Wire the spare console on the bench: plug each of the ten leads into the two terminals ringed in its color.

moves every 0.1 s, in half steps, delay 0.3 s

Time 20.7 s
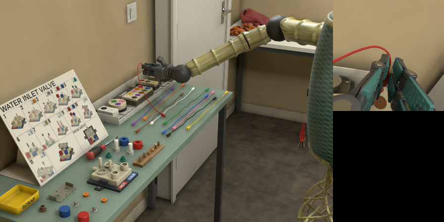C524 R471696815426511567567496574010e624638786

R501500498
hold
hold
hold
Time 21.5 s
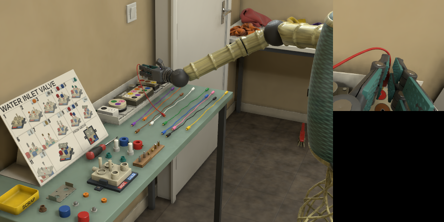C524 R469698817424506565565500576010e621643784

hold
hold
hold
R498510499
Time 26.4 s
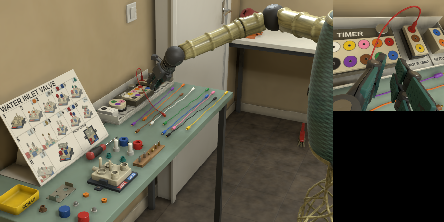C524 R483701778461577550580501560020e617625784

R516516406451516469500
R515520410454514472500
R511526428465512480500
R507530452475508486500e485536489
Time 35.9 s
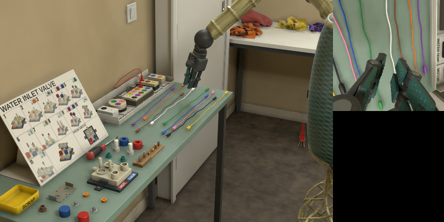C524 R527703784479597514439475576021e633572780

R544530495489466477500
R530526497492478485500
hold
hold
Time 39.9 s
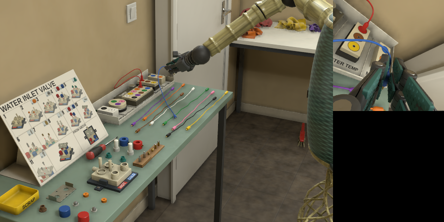C524 R501696819439546564548457576010e636600789

R451506539502514558500
R450510543503512554500
R458516537504504539500
R469518530505498523500
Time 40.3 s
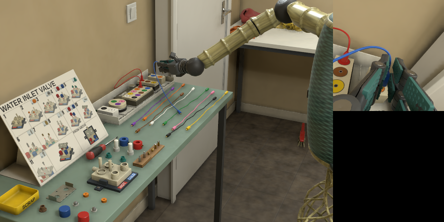C524 R492696826433523571568480571010e632618790

R486510516
R496504505501500503500
hold
hold
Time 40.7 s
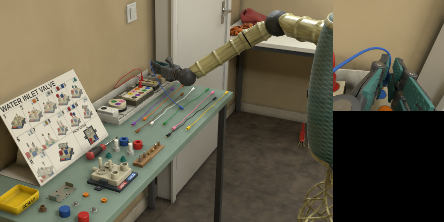C524 R482699834432501573573500568010e623632786

hold
hold
hold
hold
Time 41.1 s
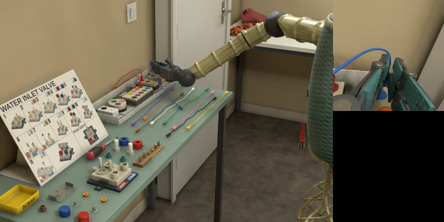C524 R482700835432500573573500568010e622633786

hold
hold
hold
hold
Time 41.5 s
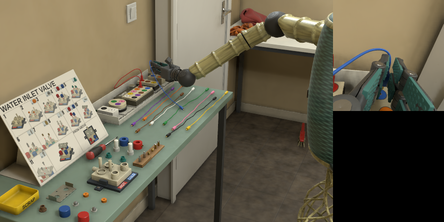C524 R482700835432500573573500568010e622633786

hold
hold
hold
hold
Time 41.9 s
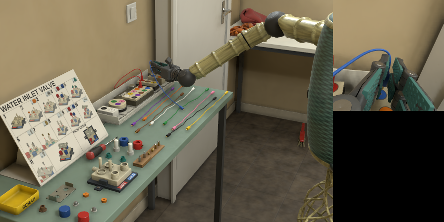C524 R482700835432500573573500568010e622633786

hold
hold
hold
hold
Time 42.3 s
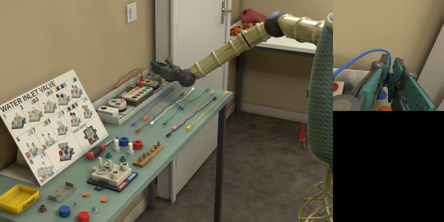C524 R482700835432500573573500568010e622633786

hold
hold
hold
hold
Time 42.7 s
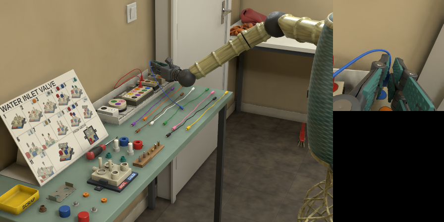C524 R482700835432500573573500568010e622633786

hold
R499504497501500503500
R499512496
R499514496
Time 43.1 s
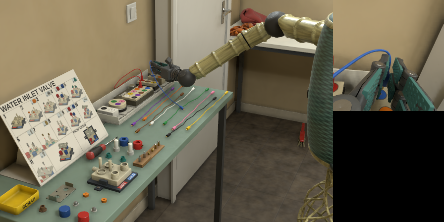C524 R482700835432500573573500568010e622633786

R501512498
R501514498500498500500
R501518498499498497500
R501526498497500497500
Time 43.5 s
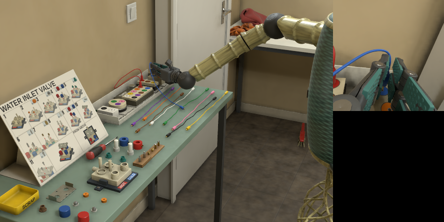C524 R482702834432499573573501568010e621635785

R501532498495500496500
R501532498
R501524498
R501512498499500497500
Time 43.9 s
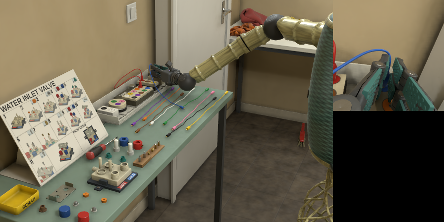C524 R482704834432499573573501568010e620636785

R501502498501500498500
R501500498
hold
R501498498500500500500
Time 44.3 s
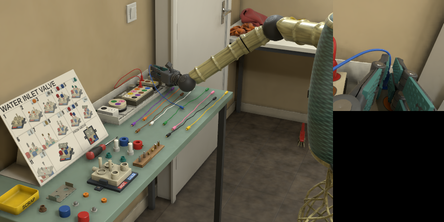C524 R482705834432499573573501568010e620637785

hold
hold
hold
R499498497500500500510
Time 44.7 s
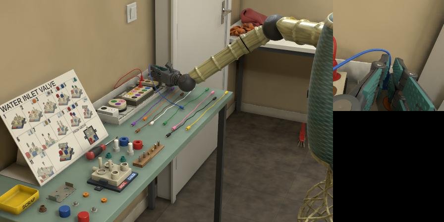C524 R482705834432499573573500568010e620637785

hold
hold
hold
hold
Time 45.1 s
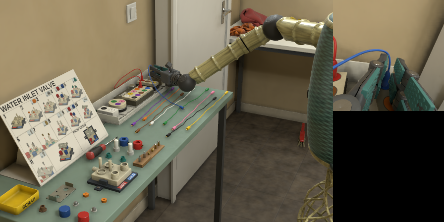C524 R482705834432499573573500568015e620637785

hold
hold
hold
hold
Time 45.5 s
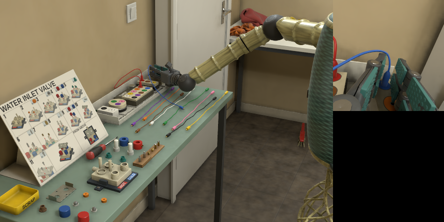C524 R482705834432499573573500568020e620637785

hold
hold
R521494475498500499500
R540490450495502496500
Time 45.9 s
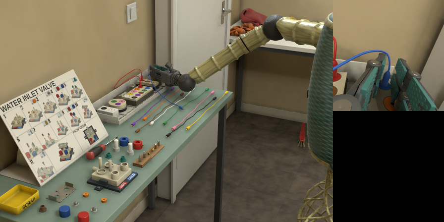C524 R482705834432499573573500568020e620637785

R545488433484504484500
R535488425471508472500
R525490424464510463500
R521492425459510459500
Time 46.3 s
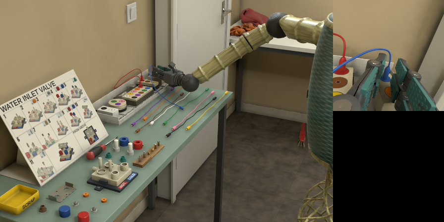C524 R487704828433503574574501567020e624634787

R520494427457510458500
R523496425457510458500
R521498423455510458500
R521498418454508460500
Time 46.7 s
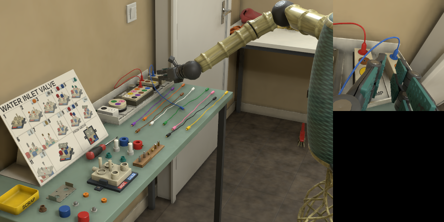C524 R493702812443540572578498562020e629622789

R522500415451508463500
R524504413450508467500
R525506411447508468500
R526510409447508470500e487508496
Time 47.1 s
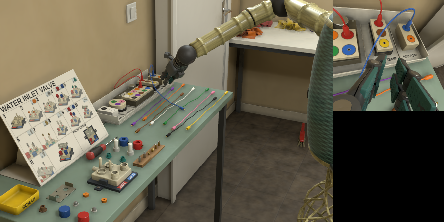C524 R498702795464574557581494559020e627611788

R524514409446506472500e484524497
R524520413449506475500
R518524432460506481500
R514530452473504485500
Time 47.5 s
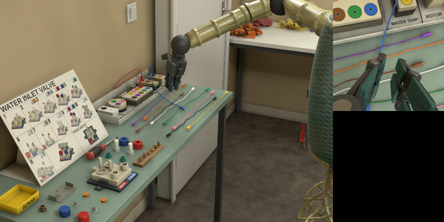C524 R504704777486596526583497556020e624609786

R506518475486502491500
hold
hold
hold
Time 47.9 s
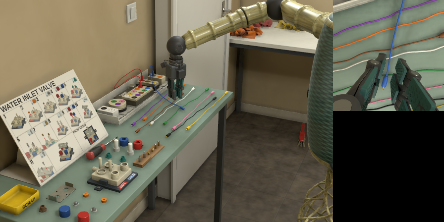C524 R508710764499600501585500553020e621614786

hold
hold
R501500498
hold
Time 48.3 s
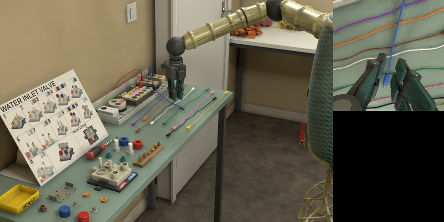C524 R508710764500600500585500553020e620615786

hold
R516518482498494499500
R531538470498490499500
R527544475
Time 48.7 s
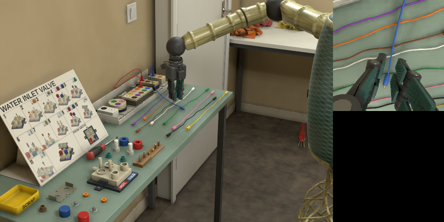C524 R508710764500600500585500553020e620615786

R511536491500498500500
R501522496
R499508497
hold
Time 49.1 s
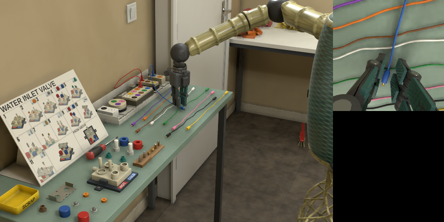C524 R513717759500600500582500557020e622617786

hold
R500502500500500500480
hold
hold
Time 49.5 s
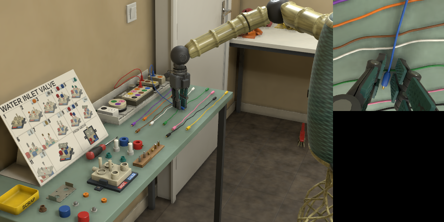C524 R512719759500600500582500557020e622618786

hold
R499484502
R496452505502498501500
R484436529510496508500
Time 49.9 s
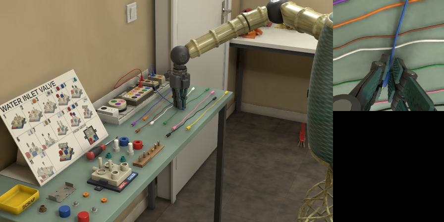C524 R512719759500600499582500557010e622618786

R469448563525492514500
R456468595535490520500e506480500
R447480611542488525500e504492501
R444480618546486528500
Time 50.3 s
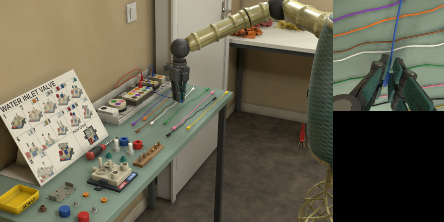C524 R510710764496600505581500559010e623614787

R444478618546486528500
R446480613548486528500
R445478604549484531500
R449476584548484535500
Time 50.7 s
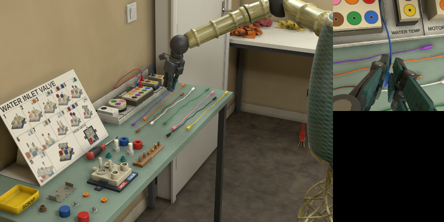C524 R499705788478592532575495566010e624611787

R456474557546486538500
R465474518543488542500e518538508
R471472478538488544500e518550510
R478472446535488547500
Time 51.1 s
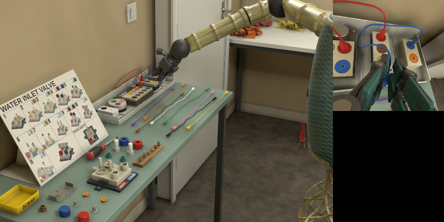C524 R488700809454569556570489570010e624611787

R484470421532486551500
R485488411528486549500
R480506428525488546500
R479528455517490537500
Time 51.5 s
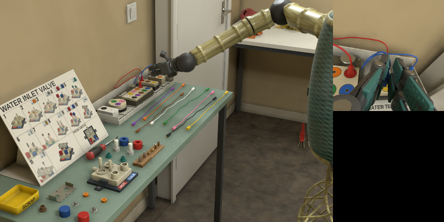C524 R482694805435539565568491573010e627620788

R483540482509492524500
R489534496504494512500
hold
R500504500
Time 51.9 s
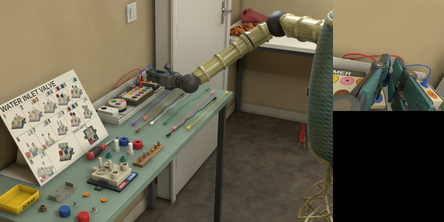C524 R478696791422503563563500578010e624633786

hold
hold
R500506500499500497500
R498512499
R499514497
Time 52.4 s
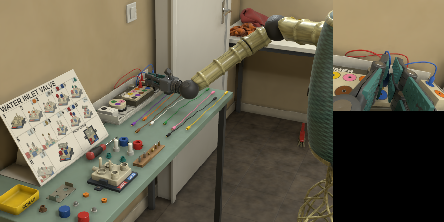C524 R477700791421500561561501579010e622637785

R499514497
R501514498499500497500
R501518498
R501526498497500497500
